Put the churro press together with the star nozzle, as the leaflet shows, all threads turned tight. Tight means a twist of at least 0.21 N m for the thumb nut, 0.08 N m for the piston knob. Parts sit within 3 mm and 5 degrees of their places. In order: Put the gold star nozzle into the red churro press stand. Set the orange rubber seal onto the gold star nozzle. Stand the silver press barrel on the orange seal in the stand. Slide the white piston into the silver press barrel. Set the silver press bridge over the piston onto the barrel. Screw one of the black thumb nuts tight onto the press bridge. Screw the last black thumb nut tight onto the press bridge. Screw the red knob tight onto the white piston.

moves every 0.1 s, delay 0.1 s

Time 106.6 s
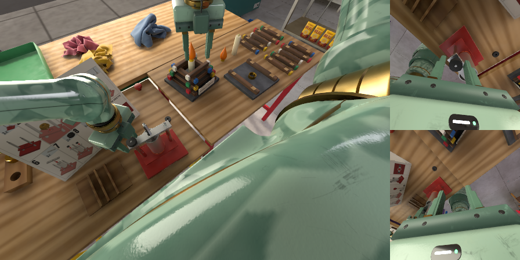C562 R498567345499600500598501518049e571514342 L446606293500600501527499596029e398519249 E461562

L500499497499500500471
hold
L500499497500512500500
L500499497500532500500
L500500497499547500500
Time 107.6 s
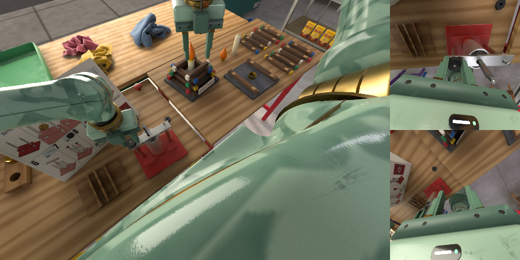C562 R498567345499600500598501518049e571514341 L446606294500600501599500516029e394528247 E461562

L497500493499554500500
L496500493499553500500
L495500493499553500500e495517495
L494500494498554501500e497517496
L494500494498554501500e497516496
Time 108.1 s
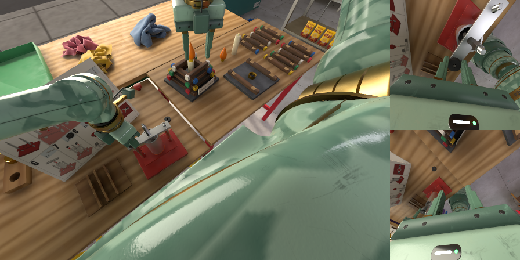C562 R498567345499600500598501518049e571514341 L447606293501600501562500422029e392537245 E461562

L493500495499553501500
L492500495499553501500
L492500496500553502500
L492500497500553502500
L492500498500553502500
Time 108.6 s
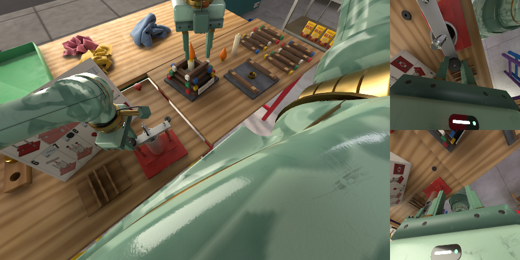C562 R498567345499600500598501518049e571514342 L447606293501600500482500402029e392544244 E461562

L492500498500553501500
L492500499500553501500
L492500500501553501500e501515496
L493500500501553501500e501517495
L493500501501543501500
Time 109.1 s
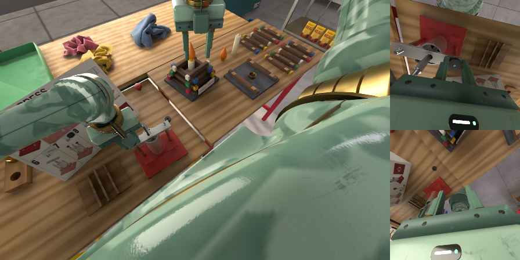C562 R498567345499600500598501518049e571514342 L447606292501600499410500456029e393552243 E461562

L494500501501524501500
hold
hold
L495500499500501501512
hold
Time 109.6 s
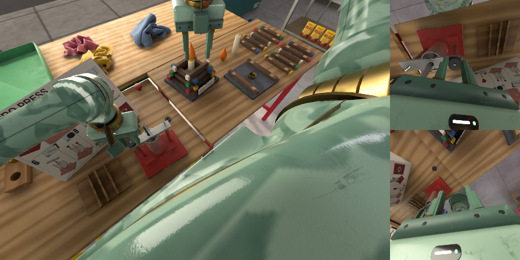C562 R498567345499600500598501518049e571514342 L446606293500600500403500474041e393553243 E461562

hold
L500499500
R499501500 L501497500
R487505500 L500485500500498500500
R473513501 L499473499500493500500
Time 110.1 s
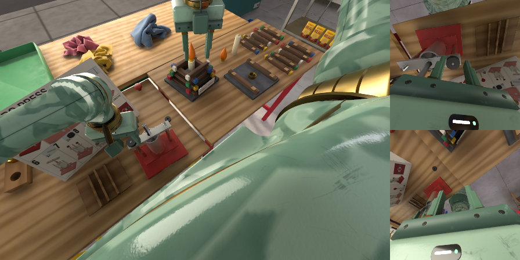C562 R496568345499600500598501518049e569514343 L446604293500600500403500474042e393551243 E461562

R464525501 L496466497500475500500
R463537501 L492465495500457500500
R465544501 L487467491500447501500
R468548501 L483470487500445500500
R472550500 L479473485500445500500e486464478
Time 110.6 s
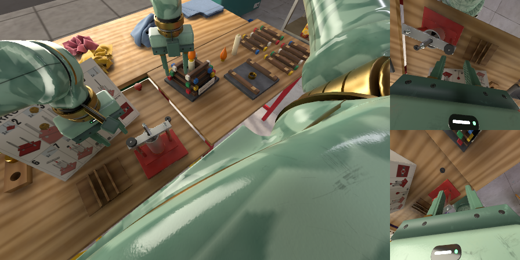C562 R478587346500600499598500518049e550520348 L441587289500600501445500416042e388531239 E461562

R475552500 L476476483499445500500
R478553501 L474480482499445500500
R481554501 L473482481500445500491
R484556500501501500500 L472484480500445500500
R486556500 L472485480499445500500
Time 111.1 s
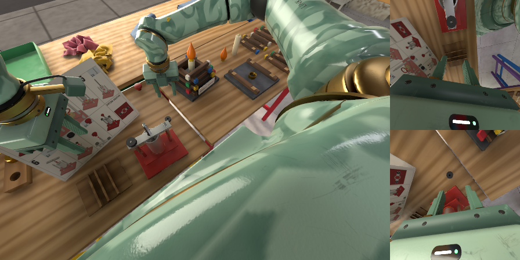C562 R466615346500600499599500517049e535535349 L427576280500600501541501409033e381514223 E461562

R489556500 L471487480499445500500
R493555501 L471489480499445500500
R496549500 L471490479499446500500
R498542500 L470491479500446500500
R500532500 L470492479500446500500
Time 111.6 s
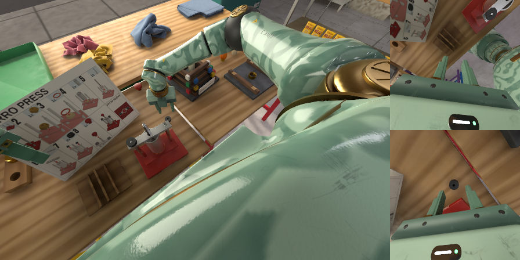C562 R462642346500600499599500517049e526552345 L412570269500600501599500485033e379505205 E461562

R501522500 L470493479499445501500
R501511500 L471493479499445501500
L471494480499446500500
L470495479499446500500e500502472
L470497479499446500500e497511473
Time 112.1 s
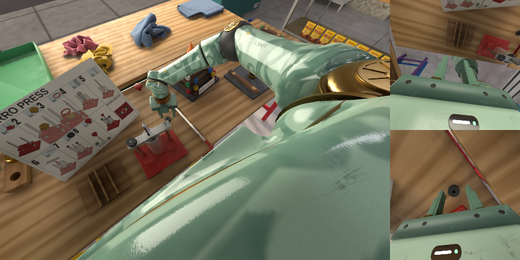C562 R462648346500600500599500517049e525555344 L396567258500600500567499575033e380502188 E461562

L472498481499451501500e497513476
L477499484499459501500e497515482
L487499491500476501500
hold
hold
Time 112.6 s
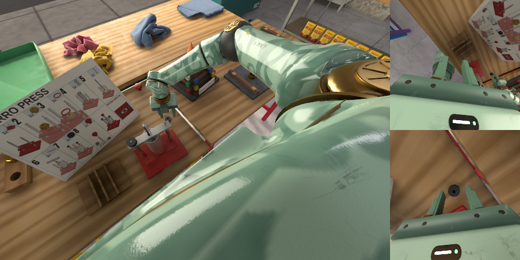C562 R462648346500600500599500517049e525556344 L387567252500600501514499599033e379508180 E461562

L500500500499500500500
hold
L500499499500500500500
R500501499 L501499499
R499507497
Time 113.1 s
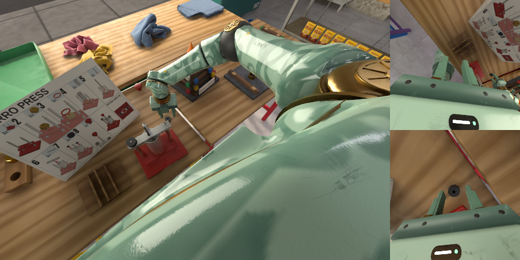C562 R462649346500600500599500517049e525556344 L386567252500600500514500599033e379507180 E461562

R497514495
R498516496 L500500500
R499513498
R501507499
hold
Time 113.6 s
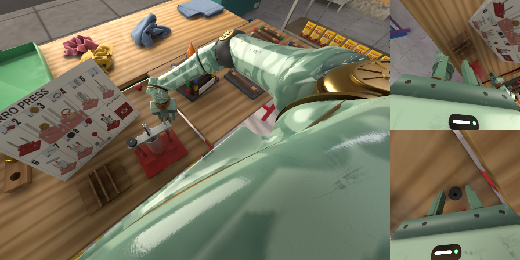C562 R462655344500600500599500517049e523560342 L386567252500600500514500599033e379507180 E461562

hold
R500499500500500500460
R500499500500500500460
R500500500500500500465
hold
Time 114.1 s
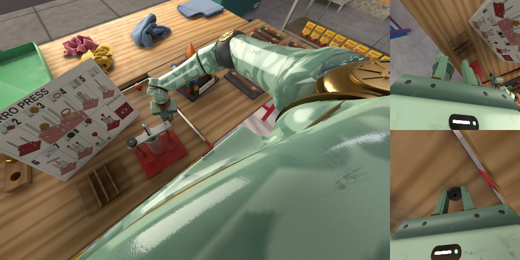C562 R462655344500600500599500517029e523560342 L386567252500600500514500599033e379507180 E461562

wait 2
R500485499500496500500
R500470499500492500500
R501460497500487500500
R501457493500483499500
R502456490500480499500
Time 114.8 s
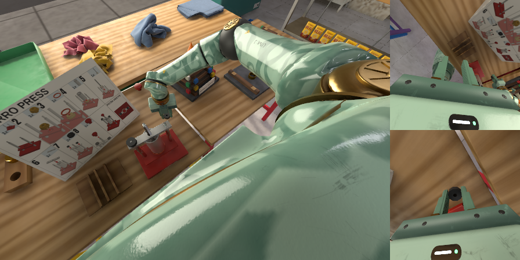C562 R462643344499600500595501530029e526550345 L386567252500600500514500599033e379508180 E461562

R502456487500480499500
R503457485499480500500
R503458483499480500500
R504459481499479499500
R504459480500479499500
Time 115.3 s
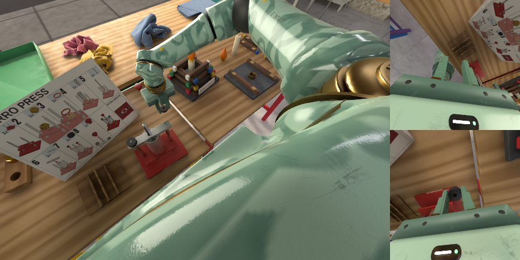C562 R464618335499600500576500565029e530534348 L386567252500600500514500599033e379508180 E461562

R504460478500480499500
R504461476500480499500
R504462474499480500500
R505463473499479500500
R506465471500479499500
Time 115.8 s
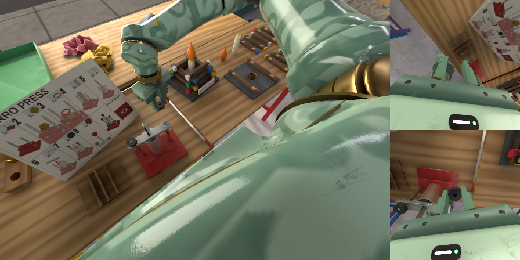C562 R466600324499600500550500586029e532521347 L386567252500600500514500599033e379508180 E461562

R506469470500480499500
R504485473499486500500
R504503479499491500500
R502513488
R501515496
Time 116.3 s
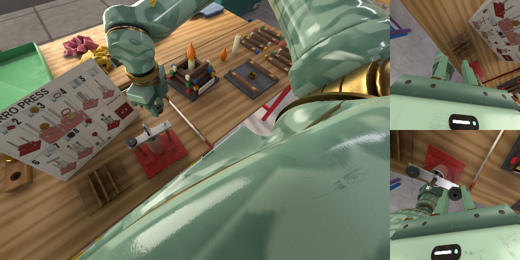C562 R468593311500600500526500597029e529517346 L386567252500600500514500599033e379508180 E461562

R500511499
R500505500
hold
hold
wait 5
R504504497
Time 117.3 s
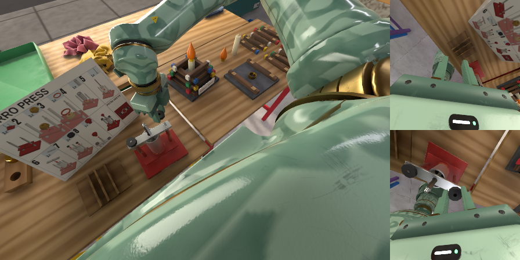C562 R468596311500600500526500597029e529519346 L386567252500600500514500599033e379507180 E461562

R507509494
R507510493
R505508495
R503507497
R502506499
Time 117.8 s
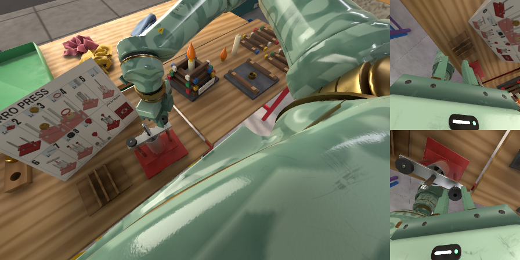C562 R471601309500600500526500596029e529521347 L386567252500600500514500599033e379507180 E461562

R501505500
R500504500
R500504500
R500504500
hold
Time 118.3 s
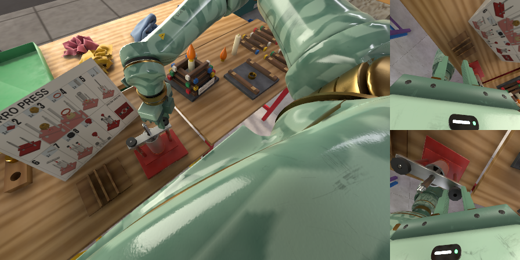C562 R471603309499600500526500597029e528522347 L386567252500600500514500599033e379508180 E461562

hold
R500503501
R499500501
R499498500
R499498498
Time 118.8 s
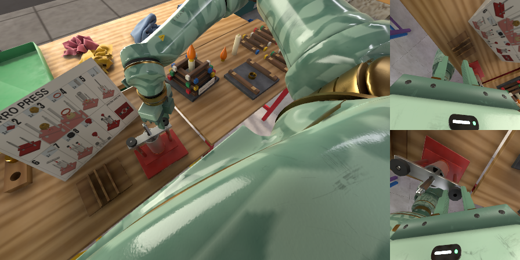C562 R471603309500600500526500596029e528523347 L386567252500600500514500599033e379508180 E461562

R500499497
hold
R502499497
R503499497
R503499498
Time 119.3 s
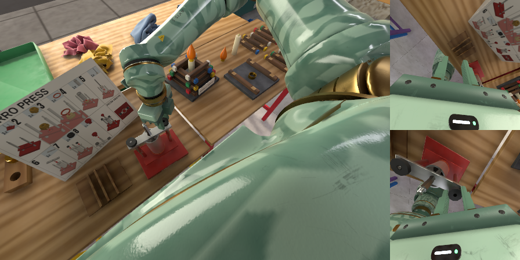C562 R471603309499600500526500597029e528522346 L386567252500600500514500599033e379507180 E461562

R504499499
R504500500
R503500501
R502500501
R501500502
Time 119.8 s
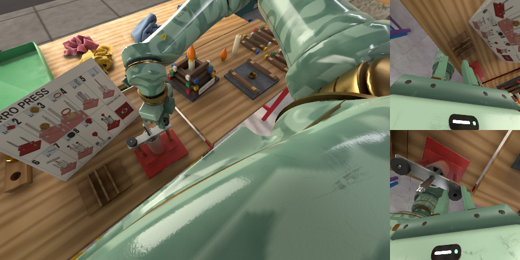C562 R471603309499600500526501597029e529523347 L386567252500600500514500599033e379508180 E461562

R500500501
hold
R500500499
R501500498
hold
